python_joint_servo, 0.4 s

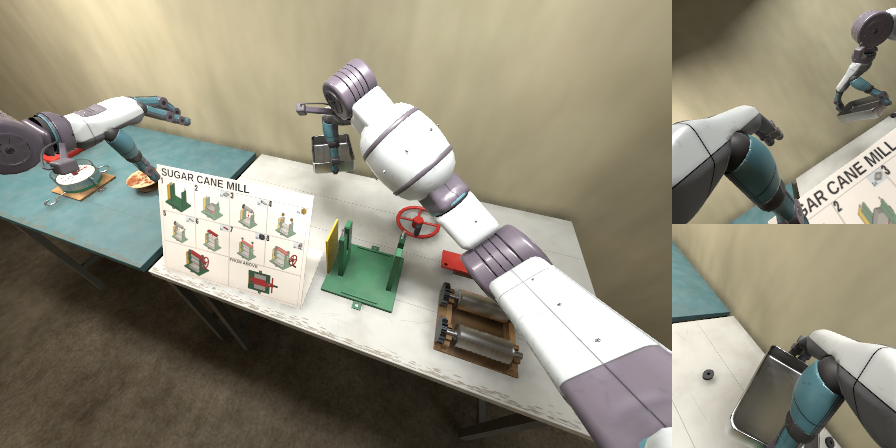R joints 73 15 -43 90 24 -89 38, 842 11 235, 4 2 -100, 99 10 4, 119, tips 21 -25 145, 30 140 145, 6 140 148. L joints 44 80 -24 116 73 -27 10, 703 381 335, 48 -22 -85, -77 37 -53, 119, tips 21 14 152, 30 -130 154, 6 -130 154. Torso joints 511. Base. Head 0 48. Camera 173 0 661, 67 0 -74, 0 -100 0
right.servo_j([1.277, 0.257, -0.748, 1.578, 0.427, -1.551, 0.656])
right.gripper.move(0.119)
right.move_thumb(0.021, -0.025, 0.145)
right.move_index(0.030, 0.140, 0.145)
right.move_middle(0.006, 0.140, 0.148)
left.servo_j([0.768, 1.394, -0.422, 2.023, 1.279, -0.469, 0.166])
left.gripper.move(0.119)
left.move_thumb(0.021, 0.014, 0.152)
left.move_index(0.030, -0.130, 0.154)
left.move_middle(0.006, -0.130, 0.154)
torso.move(0.511)
base.move(0.000, 0.000, 0.000)
head.move(0.000, 0.835)

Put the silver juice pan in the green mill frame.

right.servo_j([1.427, 0.193, -0.865, 1.576, 0.369, -1.806, 1.010])
right.move_thumb(0.020, 0.001, 0.152)
right.move_index(0.029, 0.120, 0.150)
right.move_middle(0.006, 0.124, 0.151)
left.servo_j([0.769, 1.395, -0.420, 2.025, 1.279, -0.469, 0.168])
left.move_thumb(0.021, 0.013, 0.152)
